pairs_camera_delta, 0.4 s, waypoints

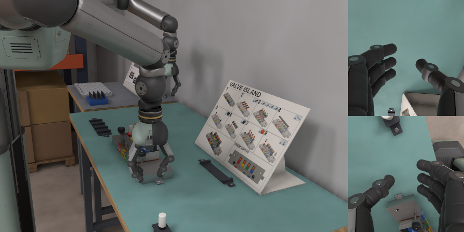R -64 148 836, -3 95 32, -99 1 -12, 36, tips 0 -27 145, 23 25 146, 0 26 147, -23 25 146. L -27 -107 1493, -4 95 32, 89 -11 43, 30, tips 0 25 145, 23 -23 146, 0 -23 147, -23 -23 146. Base. Camera 534, 4 -95 -32

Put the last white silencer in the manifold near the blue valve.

R: position x=+20 y=+44 z=-77 rotation rx=+0.5 ry=-16.3 rz=-5.6 grip=-1 thumb thumb_x=+0 thumb_y=+1 thumb_z=+0 index index_x=+0 index_y=+0 index_z=+0 middle middle_x=+0 middle_y=+0 middle_z=+0 ring ring_x=+0 ring_y=+0 ring_z=+0 | L: position x=+0 y=+0 z=+0 grip=+1 thumb thumb_x=+0 thumb_y=+0 thumb_z=+0 index index_x=+0 index_y=+0 index_z=+0 middle middle_x=+0 middle_y=+0 middle_z=+0 ring ring_x=+0 ring_y=+0 ring_z=+0 | base forward=+0 left=+0 turn_left=+0.0
